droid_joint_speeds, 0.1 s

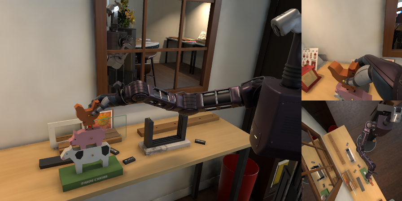R joints 65 12 -49 76 10 -71 110, 714 -11 305, 58 53 -62, 69 -73 2, 18, tips 12 27 106, 20 59 105, 3 58 104, -10 77 102, -23 78 91. Torso joints 711. Base. Camera 346 740 684, 17 -91 -37, -98 -21 6

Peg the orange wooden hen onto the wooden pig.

[-0.04, 0.03, 0.00, 0.02, -0.01, 0.03, 0.00, 0.96, 0.000, 0.000, 0.000, 0.000, 0.000, 0.000, 0.000, 0.000, 0.000, 0.000, 0.000, 0.000, 0.000, 0.000, 0.000, 0.000, 0.000, 0.000, 0.00]
